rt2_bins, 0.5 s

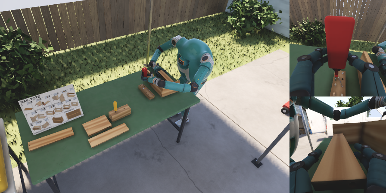R 330 -81 68, 3 100 -1, 100 -3 0, 82, tips 0 -50 146, 12 49 147, -12 49 146. L 632 -5 214, 14 -97 -20, -99 -14 1, 35, tips 0 26 145, 12 -26 146, -12 -26 146. Base. Camera 1496 1254 1359, -42 -60 -68, -84 53 5

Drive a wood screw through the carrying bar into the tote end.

0 128 128 128 128 128 128 89 128 128 128 128 128 128 128 128 128 128 129 123 127 127 128 214 128 128 128 128 128 128 128 128 128 128 128 128
